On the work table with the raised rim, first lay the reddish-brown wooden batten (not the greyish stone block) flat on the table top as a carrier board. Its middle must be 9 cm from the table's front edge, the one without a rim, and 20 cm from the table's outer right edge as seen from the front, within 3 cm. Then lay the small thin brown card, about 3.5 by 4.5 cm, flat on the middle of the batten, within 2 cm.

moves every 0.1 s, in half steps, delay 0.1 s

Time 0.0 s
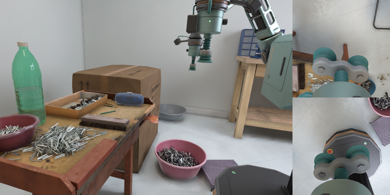C516 R556525464501600501528499596040e617429494 L537509358501600500472500404040e596425398

hold
L489508499
L473520501
L449536500
L430550500
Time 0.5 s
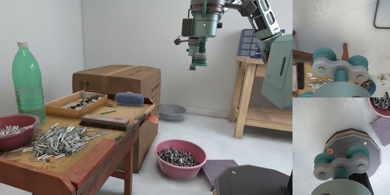C516 R556525465500600501528499596040e617429494 L531513358501600500472500404040e590427396

L420560501
L416562501501500502500
L416562501
L416562501
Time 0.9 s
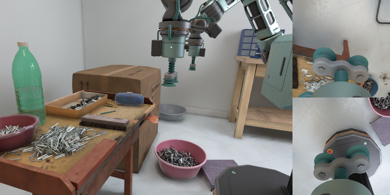C516 R556525464500600501528499596040e617429494 L514526358501600500472500404040e575436389

L416562501
L416562501
L416562501
L415560499
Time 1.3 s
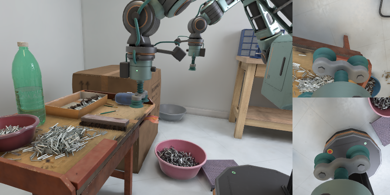C516 R556525464500600501528499596040e617429494 L496539358502600500472500404040e560449381

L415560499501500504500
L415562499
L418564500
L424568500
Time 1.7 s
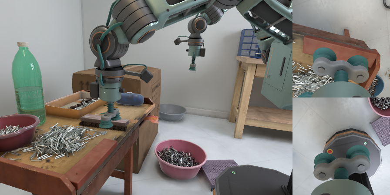C516 R556525464500600501528499596040e617429494 L479553358501600500472500404040e549467372

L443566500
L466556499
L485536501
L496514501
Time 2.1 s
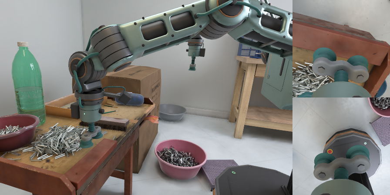C516 R556526464501600501528499596040e617429494 L470565358501600500472501404040e544482367

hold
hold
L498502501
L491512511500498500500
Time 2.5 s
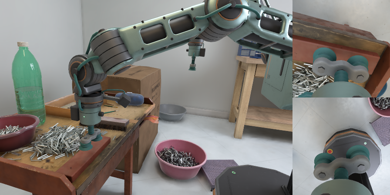C516 R556525464501600501528499596040e617429494 L470565358500600500472500404040e544483367

L484524522
L479536530500498500500
L477544531500496500500
L484540520
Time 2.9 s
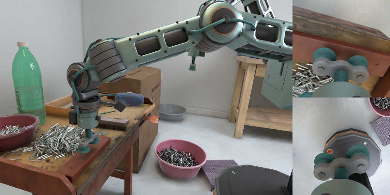C516 R556525465501600501528499596040e617429494 L466572364501600500474500404040e542493368

L494528506
L501514502
hold
hold
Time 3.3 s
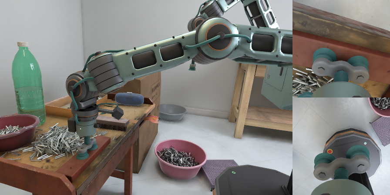C516 R556525464501600501528499596040e617429494 L466576365500600500474500403040e541497368

L500500500501500502460
hold
hold
hold
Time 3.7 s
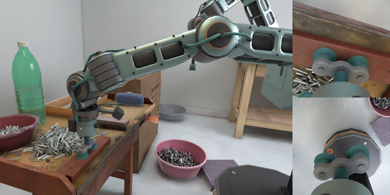C516 R556525464501600501528499596040e617429494 L466576365500600501474500403000e541496368

hold
hold
hold
hold
